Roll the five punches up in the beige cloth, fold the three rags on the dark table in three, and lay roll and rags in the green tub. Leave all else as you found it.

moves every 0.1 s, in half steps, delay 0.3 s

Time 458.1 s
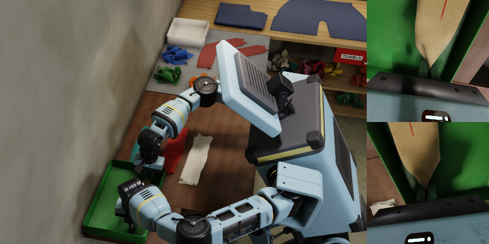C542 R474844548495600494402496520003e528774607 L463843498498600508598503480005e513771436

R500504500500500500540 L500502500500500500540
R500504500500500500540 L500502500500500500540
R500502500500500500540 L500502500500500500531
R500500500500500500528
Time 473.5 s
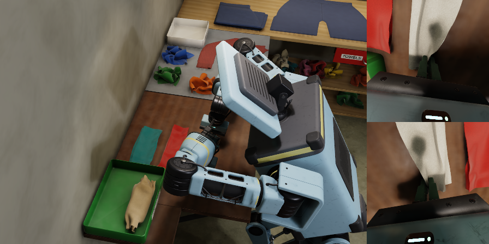C542 R536846607484599501405485526006e574772675 L522845557485599506595516474006e503763486

R488464503 L491464501
R487466501501498502500 L488464500499498503500
R484466500501498502500 L488466500499496503500
R484466500501496502500 L488464503
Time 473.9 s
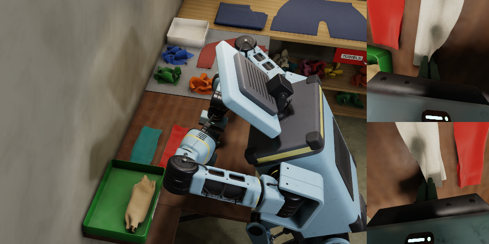C542 R534838607482598501404482523003e575767675 L520838557483598507596518477003e503758484

R484466500501496502500 L488468500501498502500
R485472502501498502500 L488470500501498502500
R487476501 L493476500501498502500
R489482502501500502500 L493482500
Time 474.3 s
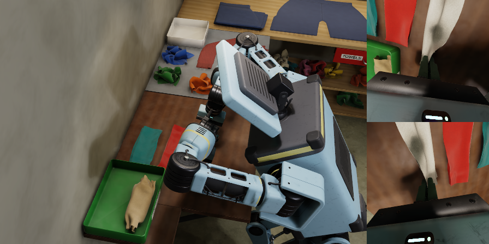C542 R530831608481598501404481521003e575764675 L517830557482598506596519479003e504754483

R494486501 L496486500
R496492500501498502500
L498498501
hold
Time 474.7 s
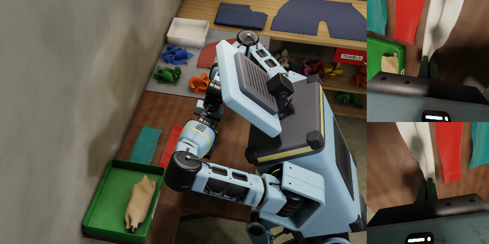C542 R528826608480598502404480521003e575762674 L516826557481598507596520480003e505752481

hold
hold
hold
hold
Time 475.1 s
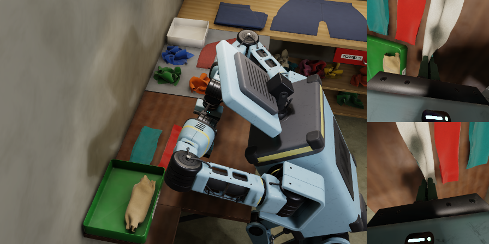C542 R527825608479598502404479520003e575762674 L515825557481598507596520480003e505752481

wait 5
R499498498 L499498498
R490486492499500503500 L490486492499498503500e503486489
R477472484500500504500 L478472483501498506500e506476475
R461464472501500506500 L461464469501500506500
R445462461501500506500e452468465 L446460460501500506500
R434466455502500508500 L436464454501500506500
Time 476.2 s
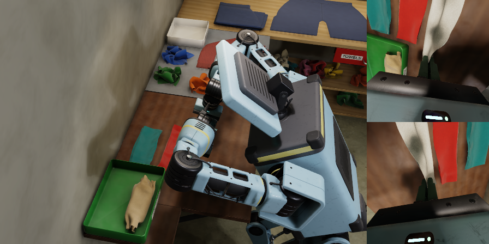C542 R525823606478597502405478520003e573760673 L513822556479597507596522481003e505749479

R433472453501500506500 L433472453501500506500
R432478454500500507500 L433478453501500506500
R432482454500500507500 L433482453501500506500
R432486454501500506500 L431486453500500507500e511498452
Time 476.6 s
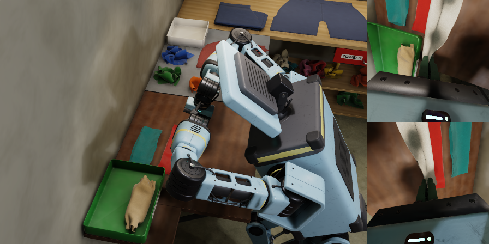C542 R514816598474596503406474520003e564755667 L502815548475596508595526481003e507747469

R430488455501500506500 L431488453500498507500
R429490454501500506500 L431490453501498506500
R429492454501500506500 L431494453500500504500
R429494454501500506500e461494442 L431496453500500504500
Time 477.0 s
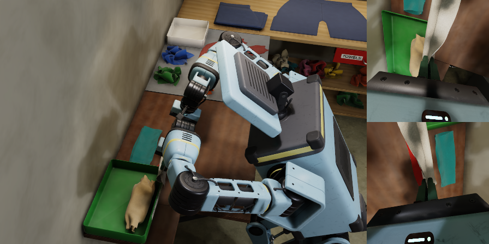C542 R499812588470595504407470520003e553753656 L488812538471595509593530481003e508748457

R430496455501500506500 L431496453501500506500
R430498455501500506500 L431498453501500506500
R429502454500500507500 L431502453501500506500
R429504454500500507500 L429504454
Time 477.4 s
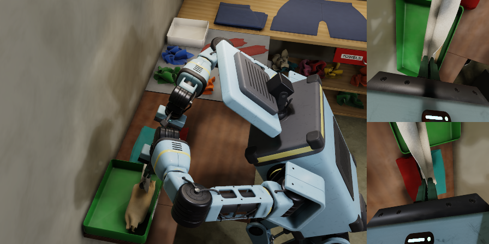C542 R482811577466594505408466520003e541752640 L471810526467594510592534481003e511751447

R428506456501500506500 L430506455501500506500
R428508456501500506500 L430510455500498507500e504512486
R428512456502500508500 L431512453500498507500e503510489
R429518458502500508500 L430516455501500506500e500512493
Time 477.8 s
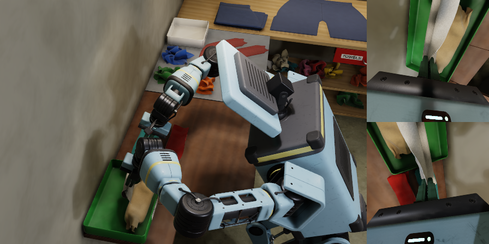C542 R466812567463593505409463520003e534755625 L456811517464593511591538481003e512755442

R431522461501500509500 L432522459502500508500e497522495
R440528468501500509500 L443528466501500509500e495524499
R452530477502500508500 L454530473501500509500e498520497
R467528487502500508500 L469528483501500506500
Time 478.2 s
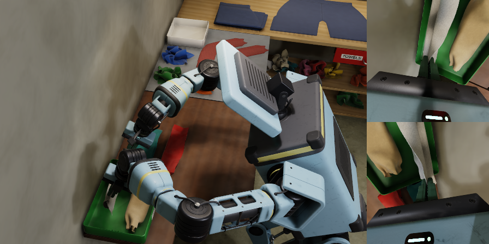C542 R453815559459591506411459519003e530759612 L442814508460591511589541482003e512757441

R481528495501498506500 L482528492501500506500
R491528501500500504500 L492526498
R497530502 L498530501
R500532500 L502530499
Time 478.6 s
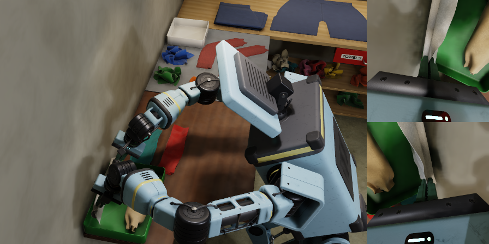C542 R444821554455589507413454519003e528765600 L433820503456589512587546482003e511761441

R503530501 L503530498
R506524499 L506524499499500498500
R513518499501500497500 L512518497500500496500
R520514498500500496500 L520514498500500496500
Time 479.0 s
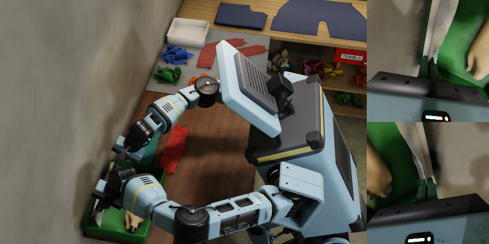C542 R444827554454588507414453519003e528769599 L433826503455588512587547482003e511764441

R525510495499500494500 L525510495500500496500
R527510496498500492500 L528510493499500494500
R529510495498500492500 L528512493498500492500
R528514493499500491500 L527516496497500490500
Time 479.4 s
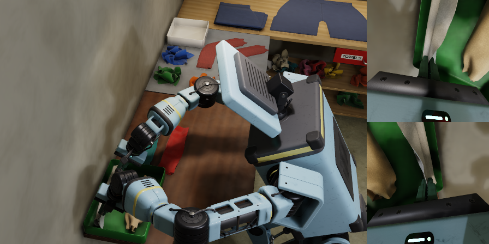C542 R447831554456589507413455519003e528770601 L436830503457589512588545482003e511766440

R525518495499500491500 L525518495497500490500
R523522496498500489500 L522520494498500492500
R521524497497500490500 L522524494499500491500
R517526497498500492500 L519526496498500489500
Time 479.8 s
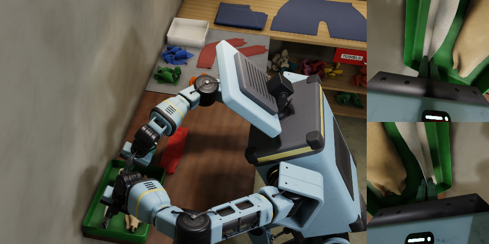C542 R453834552461592506410461519003e528771603 L442833501462592510590539482003e512766437

R514528496499500491500 L514526496497500490500
R512528497498500489500 L511528498497500490500
R511524498498500489500 L509526499498500492500e494502510
R506520499 L506520499499500494500
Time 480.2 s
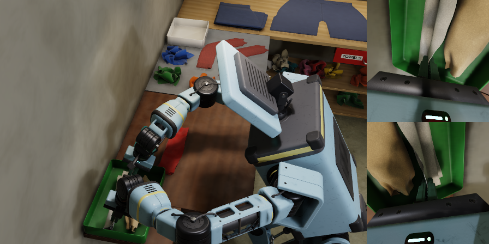C542 R457840551468595504407468520003e528774604 L447839500470595509593532481003e512768437

R502514499500500496500 L503512498500500496500
L503510498500500496500
R500504500499500498500
hold
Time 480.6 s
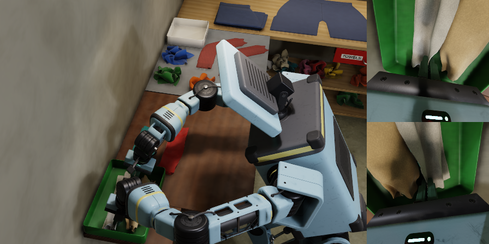C542 R459844551473596503406473520003e528776603 L448842500474596508594527481003e511769438

hold
hold
hold
hold
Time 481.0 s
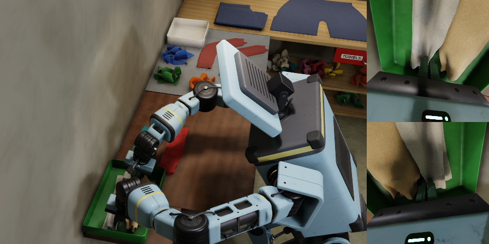C542 R459844551474597503406474520003e528777602 L448843500475596508594526480003e511769439

R496498500501500497500 L496504500498500497500
R492496502500500496500 L491502501
R488498503499500494500 L487500501499500494500
R484500505 L486502504
R486500504500500496500 L488504503499498494500
R489500502500500496500 L489504502
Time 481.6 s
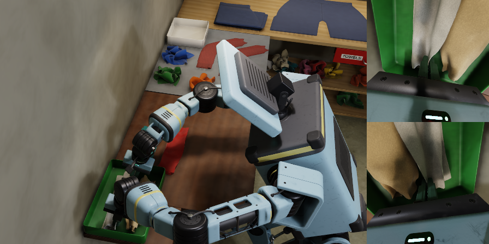C542 R458844551476597502405476520003e528777601 L447842500476597507595525480003e510769440

hold
L497504499499500498500
hold
hold
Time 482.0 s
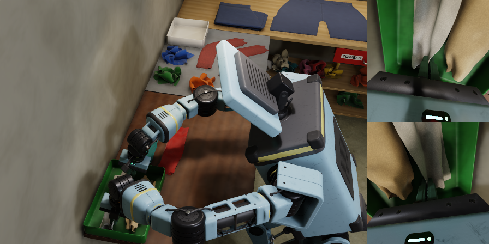C542 R455843552479598502404479520003e528778597 L445842501479598507596522481003e509770443

hold
hold
R498502501
hold
R498502501
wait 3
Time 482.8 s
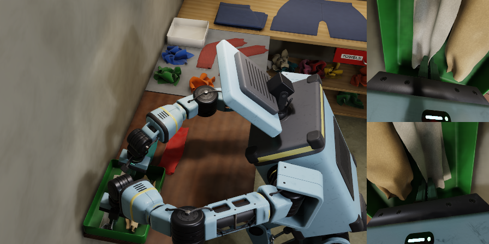C542 R455843552479598502404479520003e528778596 L445842501480598507596521481003e509770444

hold
R500502500500500500523 L499502498500500500523
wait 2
L500500500
hold
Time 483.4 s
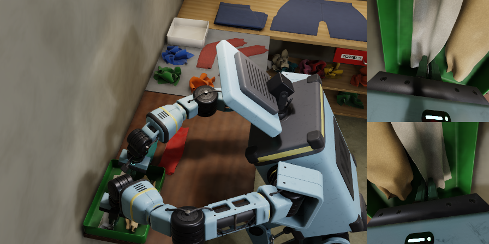C542 R455844552479598502404479520012e528778597 L445842501480598507596521481015e509770443

hold
hold
hold
R502490499 L502492499
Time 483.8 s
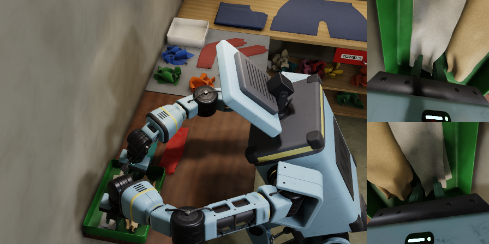C542 R455844552479598502404479520026e528778597 L445842501480598507596521481026e509770443

R503478498499498498500 L504482500
R506464499 L506468499
R509454499500500500500 L509456499
R512444497 L511444498
R512440497 L512438497
R512446497 L511446496
